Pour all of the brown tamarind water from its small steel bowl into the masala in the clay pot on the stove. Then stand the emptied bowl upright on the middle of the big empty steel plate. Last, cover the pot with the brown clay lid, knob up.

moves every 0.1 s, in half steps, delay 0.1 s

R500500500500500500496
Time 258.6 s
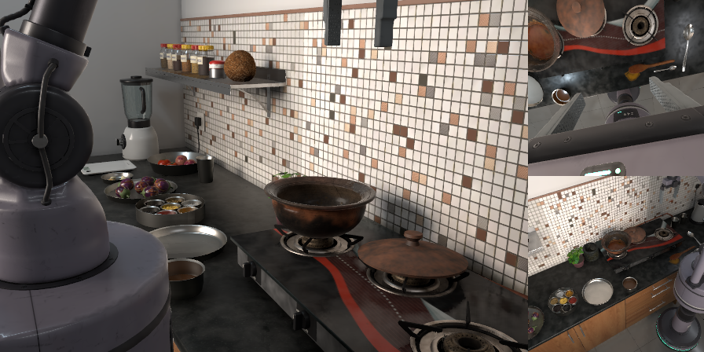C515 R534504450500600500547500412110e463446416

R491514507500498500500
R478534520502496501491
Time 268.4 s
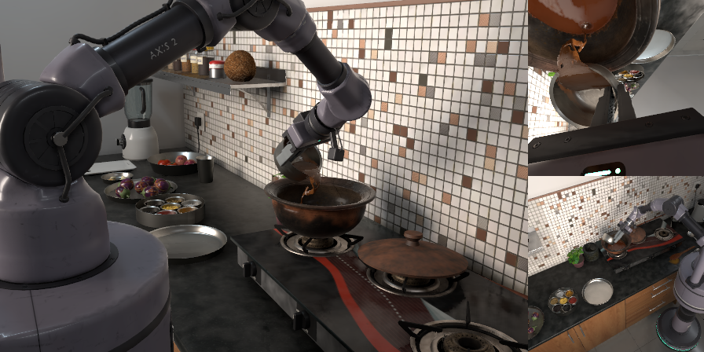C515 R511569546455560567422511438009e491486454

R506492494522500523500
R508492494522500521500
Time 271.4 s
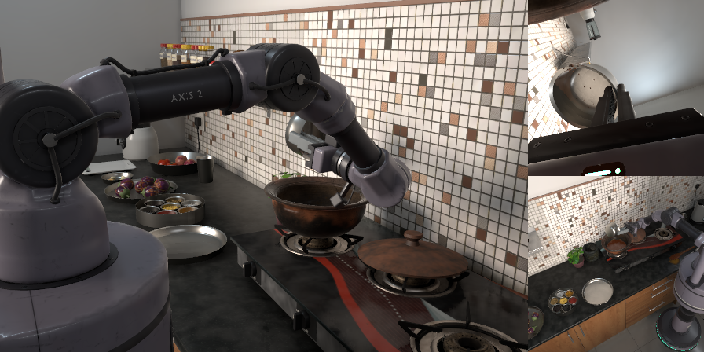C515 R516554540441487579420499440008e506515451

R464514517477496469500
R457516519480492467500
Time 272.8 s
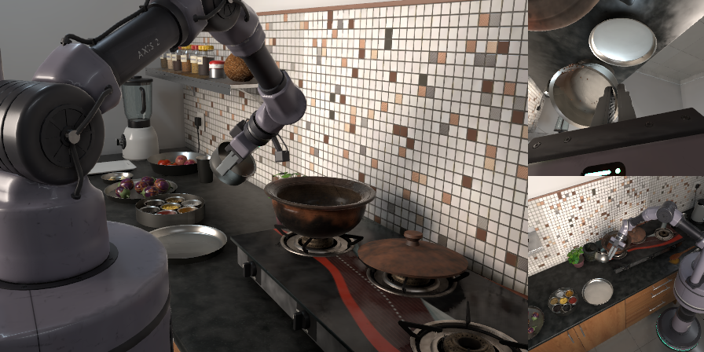C515 R473580558448569551452527416008e476486467

R450554521486486467500
R450556521487488466500
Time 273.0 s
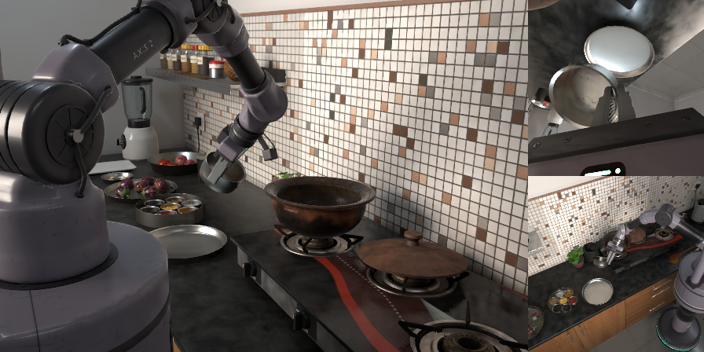C515 R467586560455577544461527412008e471487470

R450556521489488466500
R452556521488488468500
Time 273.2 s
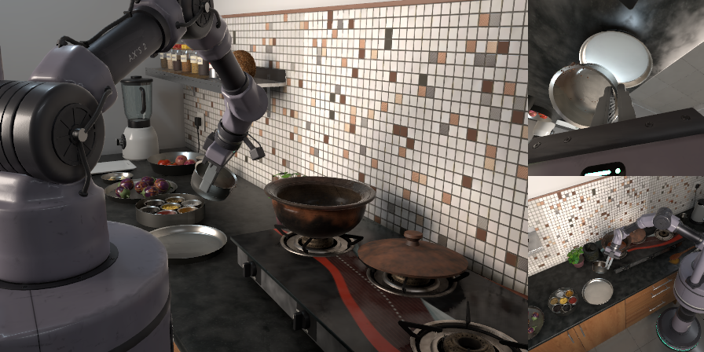C515 R462592563463585538468527409008e465489474

R452556521486488467500
R452556521487488466500
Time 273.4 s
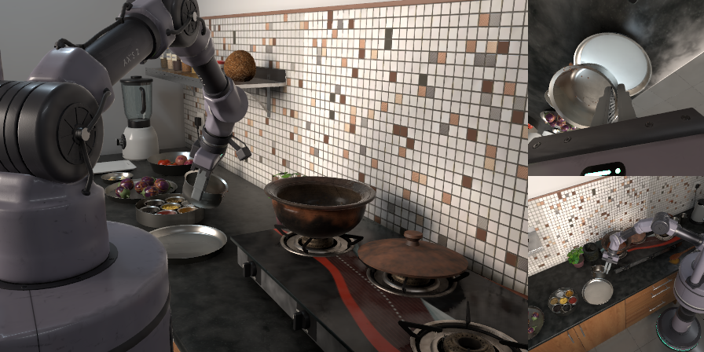C515 R457599565472590532476526406008e459493478

R450556521489488466500
R453564519488488468500
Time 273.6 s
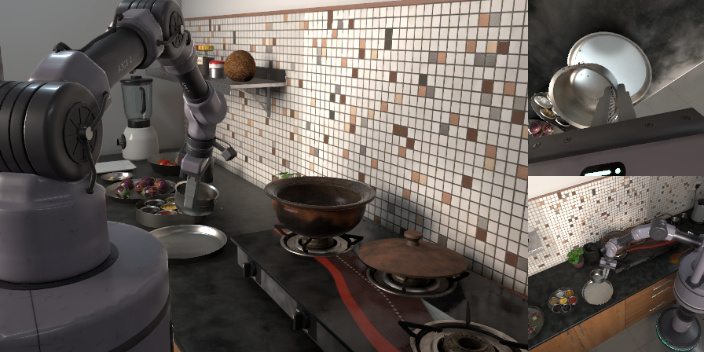C515 R451605567482595526484523404008e453498481

R457574519487488470500
R470584513493492478500
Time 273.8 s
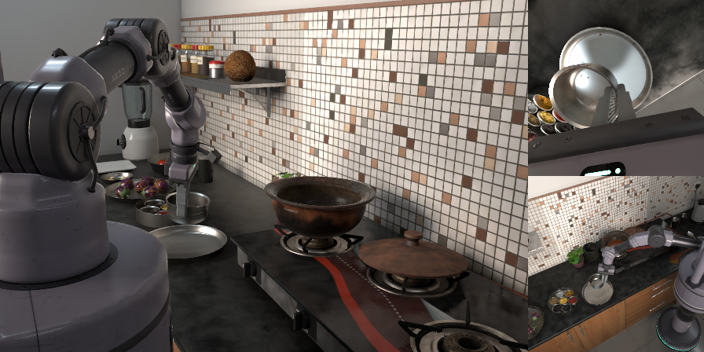C515 R446612569492598520491520402008e446505485

R485588507498496489500
R497572501
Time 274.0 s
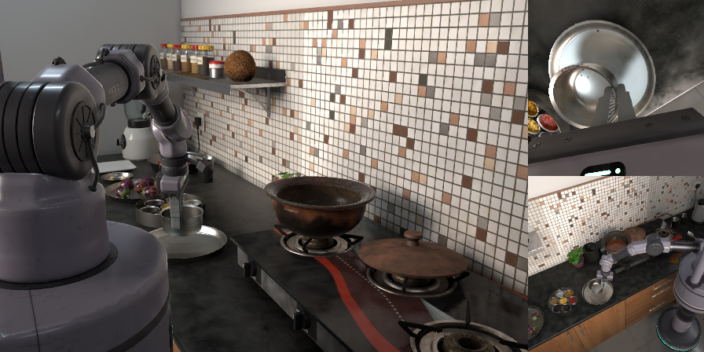C515 R443622571498598518495517402008e441516487

R500550500
R501526498
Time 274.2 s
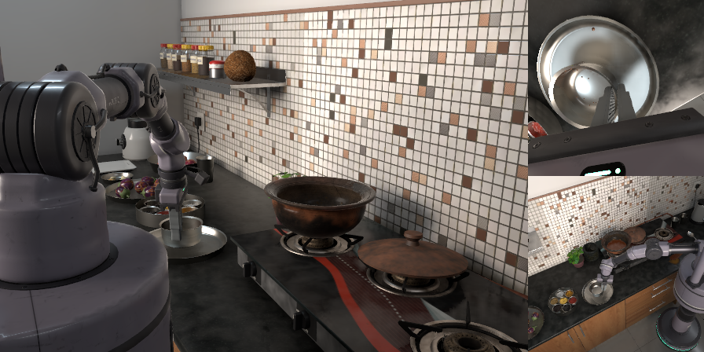C515 R443629571499598517496517402008e440524488

R501508498500500500500
hold
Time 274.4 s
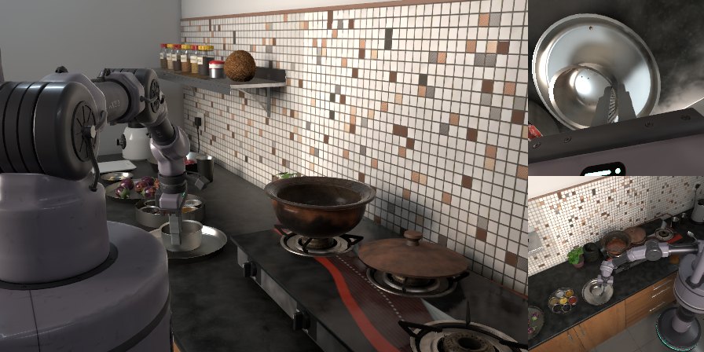C515 R443630571499598518496518402008e440526488

hold
hold
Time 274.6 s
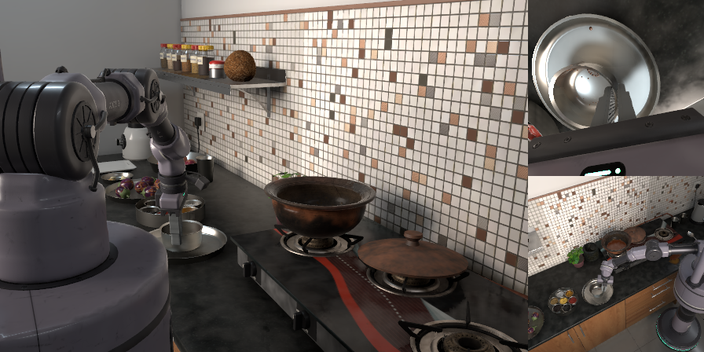C515 R443630571499598518496518402008e440526488

hold
hold
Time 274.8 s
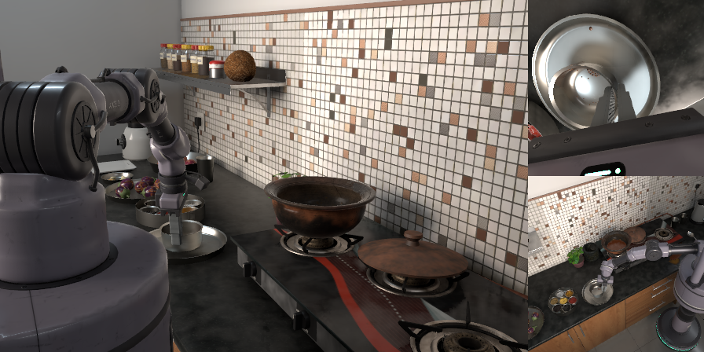C515 R443630571499598518496518402008e440526488

hold
R500502500500500500526
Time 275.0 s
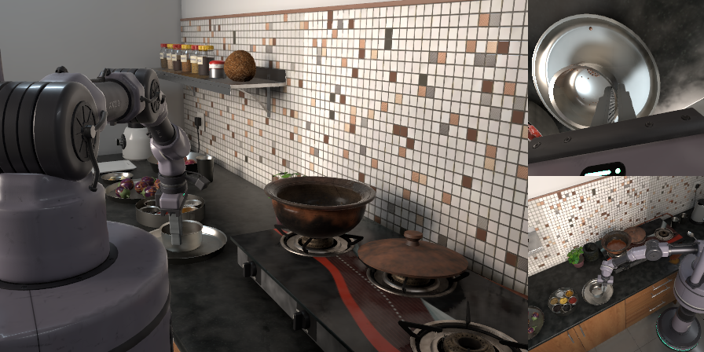C515 R443630571499598518496518402008e440526488

hold
hold
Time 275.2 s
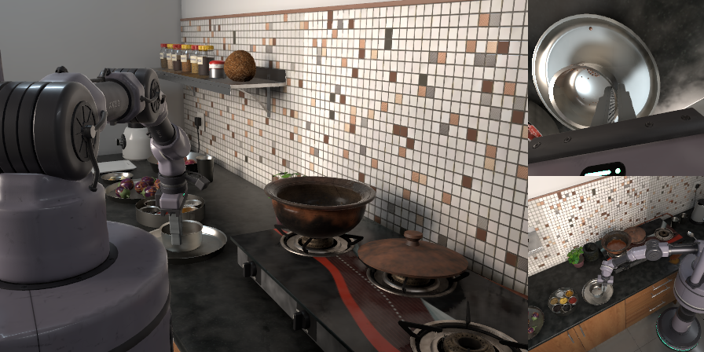C515 R443630571499598518496518402010e440526488

hold
hold
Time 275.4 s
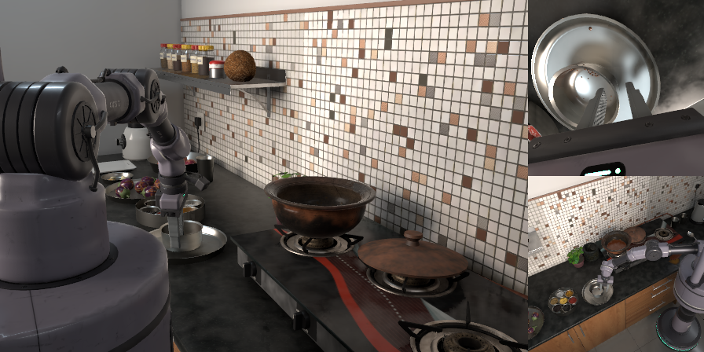C515 R443631571499598518496518402034e440526488

R501484498
R502460494
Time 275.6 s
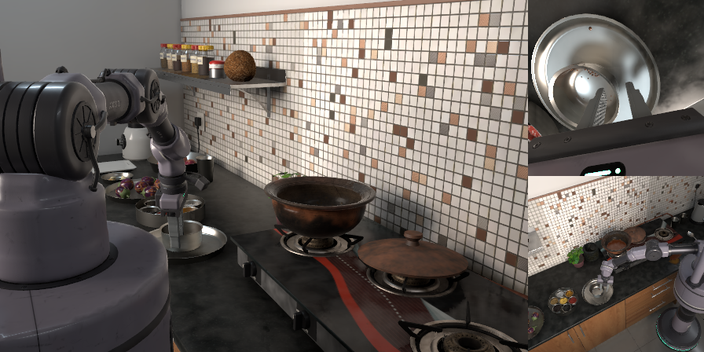C515 R443630571499598518496518402034e440526488

R510432484499498497500
R521412476499496496500
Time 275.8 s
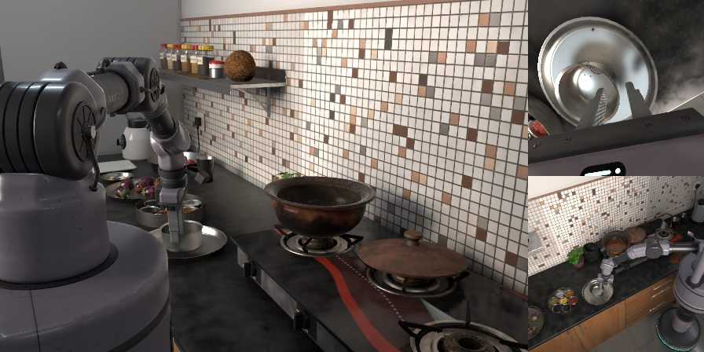C515 R443625570499598518496518402034e440521488

R538406471498492495500
R554408468496488492500
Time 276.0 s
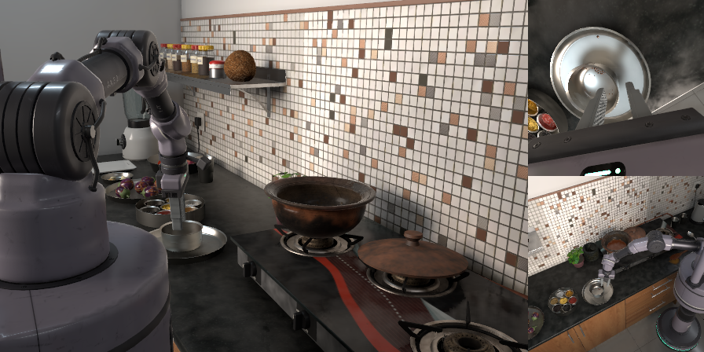C515 R446615567501598519498519402034e441510486

R561410466497488490500
R561412466497488490500
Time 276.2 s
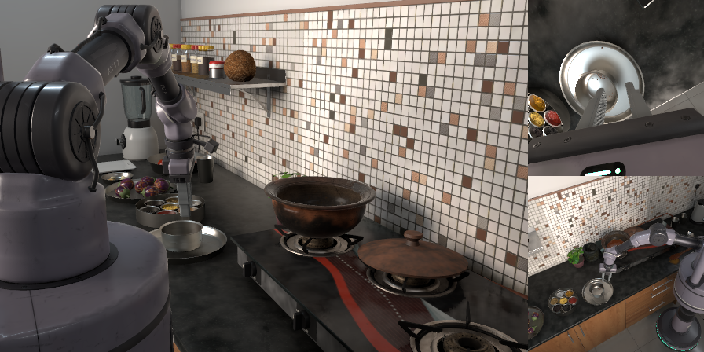C515 R453605564503598519504518402034e443500483

R561412466497488490500
R561412464495488490500
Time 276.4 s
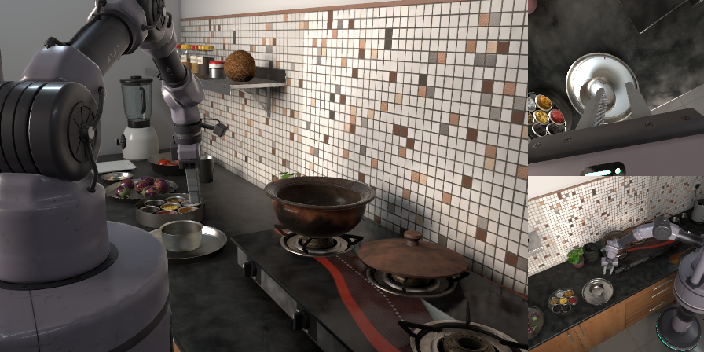C515 R459595560505598519509518402034e446491480

R563412465496486488500
R563412465498486489500
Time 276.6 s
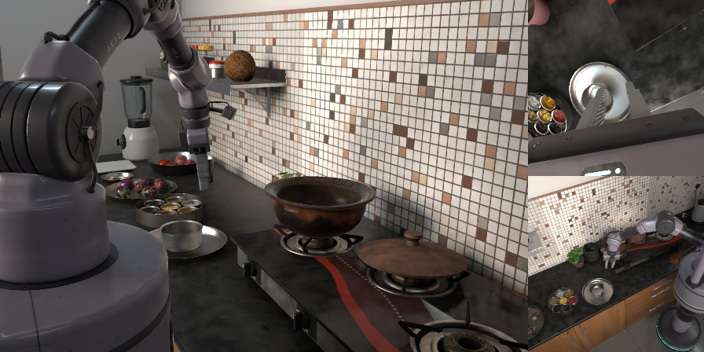C515 R466585556508598519514517403034e448483475

R566418462497488490500
R573426460495488490504
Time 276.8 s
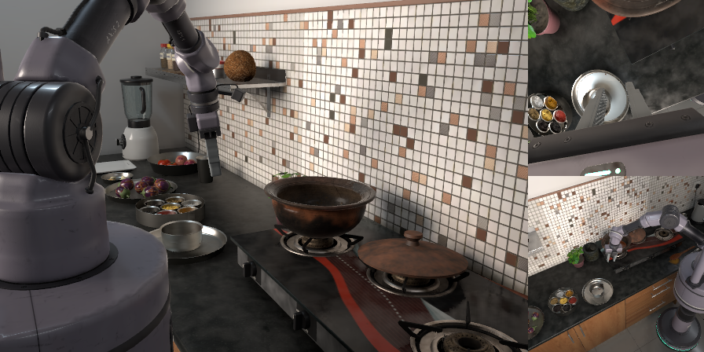C515 R473576552511598519520517404034e450476470

R584440455496486488500
R591454452498484489507
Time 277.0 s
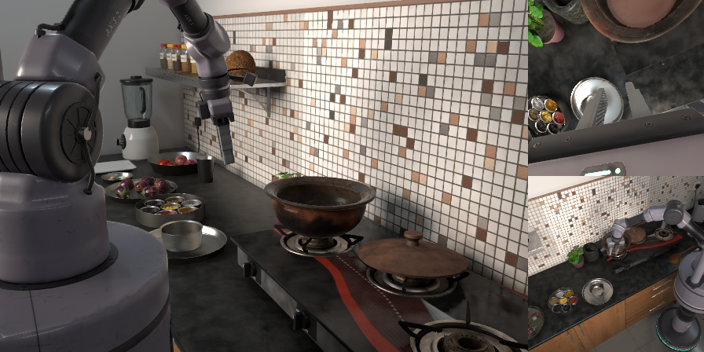C515 R481568548513597519526515405034e452471466

R595470447498484489500
R598486445496486486505
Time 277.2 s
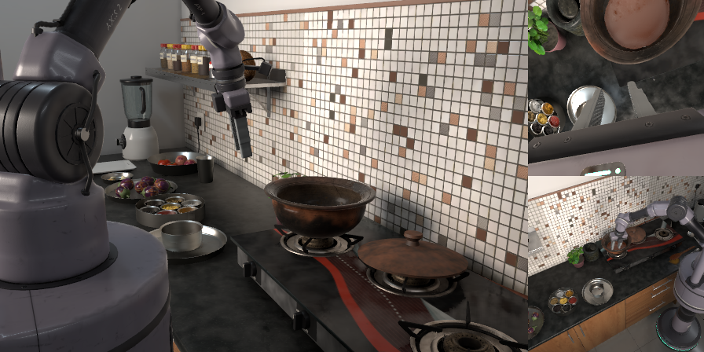C515 R491564542516597520532514406041e455467461

R600504446496488488500
R597516447498488489504
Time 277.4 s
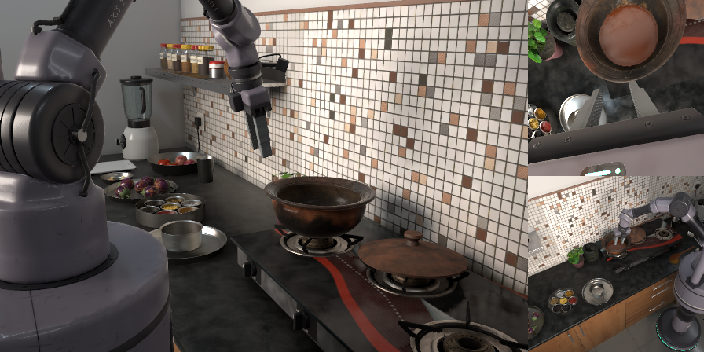C515 R501563537519596520538512408046e458464457

R597524447500488489500
R598526445498488489504
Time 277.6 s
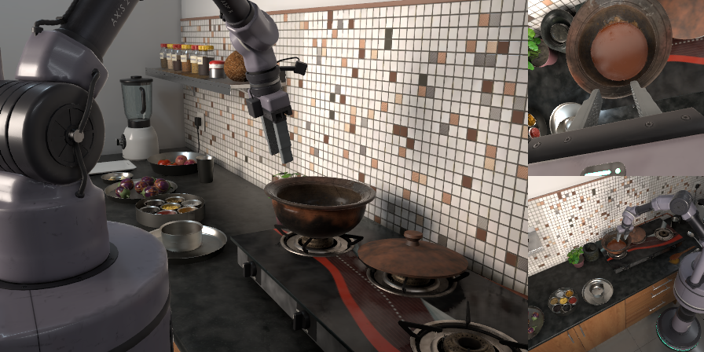C515 R512565531521595521543510410050e463464455

R598528445498486489500
R597528447500486489505
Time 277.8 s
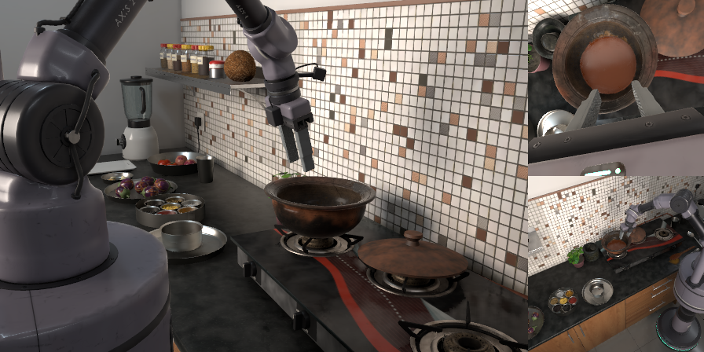C515 R523568525524595522548508412054e467464453

R595528447500488489500
R595530447498488489504
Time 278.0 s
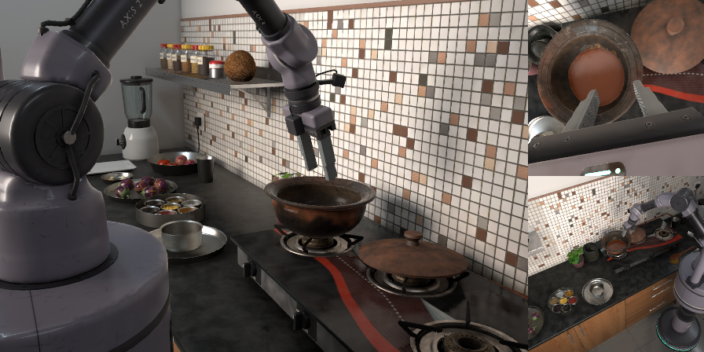C515 R533571519526594523552507415059e472466451

R595528447498488489500
R597528447500488489504
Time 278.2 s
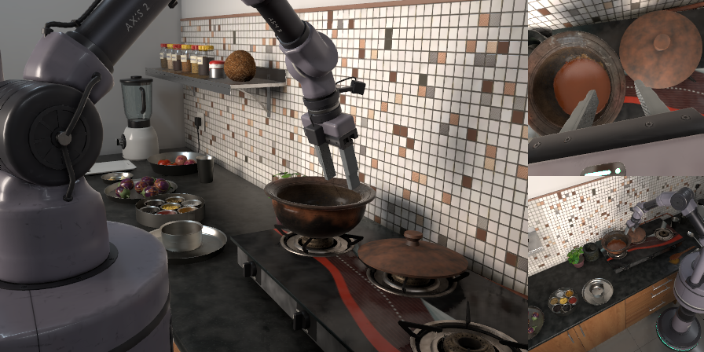C515 R543574514528593524557504418063e477467449

R597528447500488489500
R595528449500488489503
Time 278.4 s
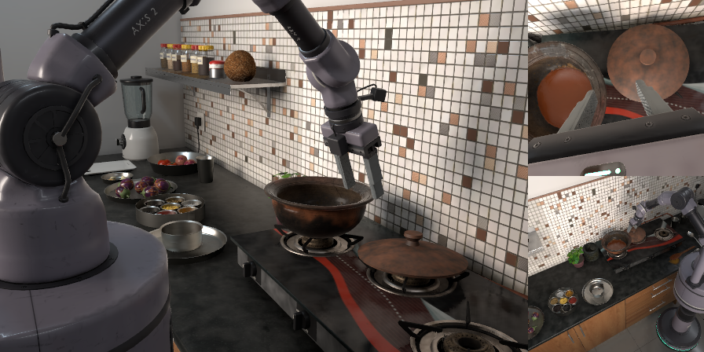C515 R554578508530592525561502421067e483470447

R584524455500490489500
R566518462499492491500
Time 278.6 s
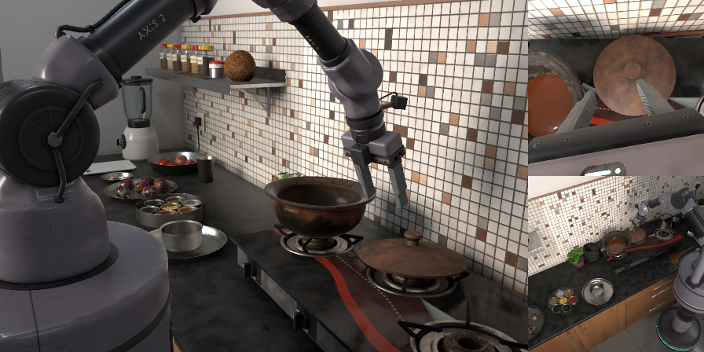C515 R564580503532591526564500424070e488473445

R543512475500496494500
R519506490501498496500
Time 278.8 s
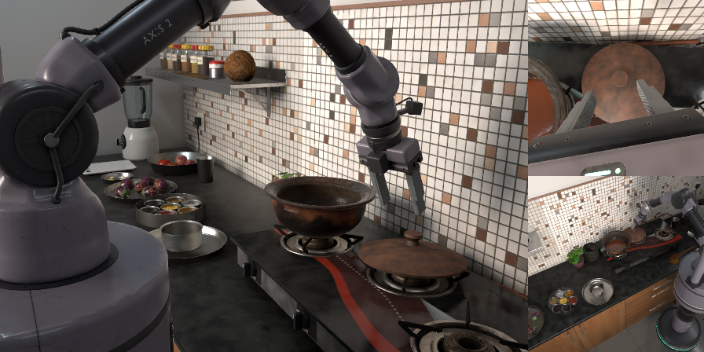C515 R570582499533590527567498425070e492476443

hold
hold
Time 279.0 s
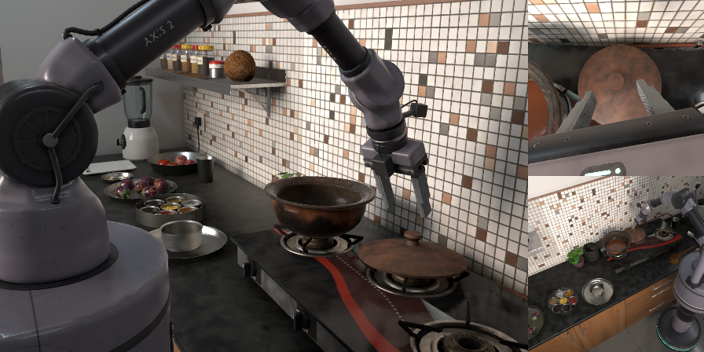C515 R571583499534590528567498426070e494477442

R508520507
R514542514
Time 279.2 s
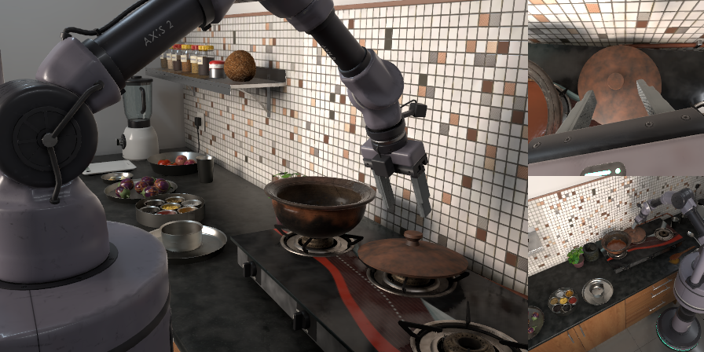C515 R571583499534590528567498426070e494477442

R521560518
R524568521
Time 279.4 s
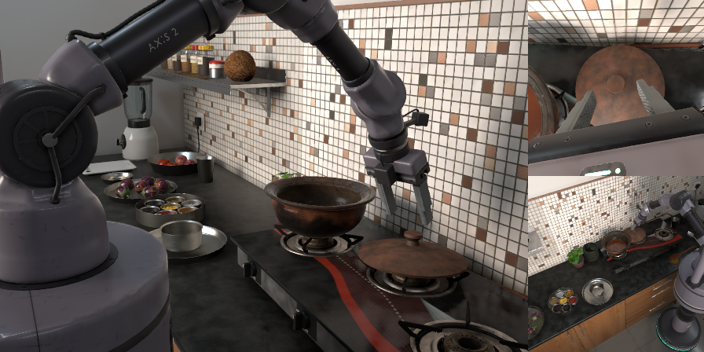C515 R573589501534590527567498426070e496481444

R521560518
R516542514501500498500
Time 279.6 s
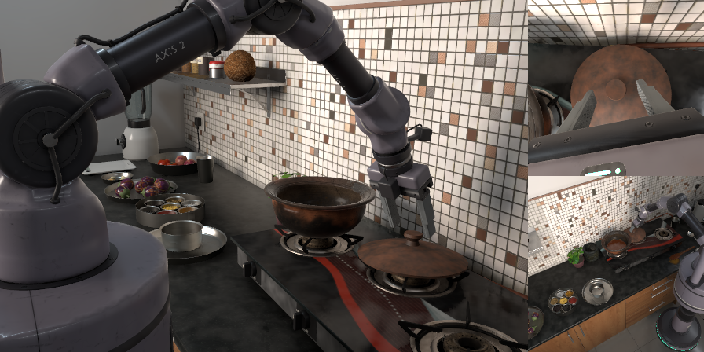C515 R576596503533590527567498426070e499488446

R508522507
hold
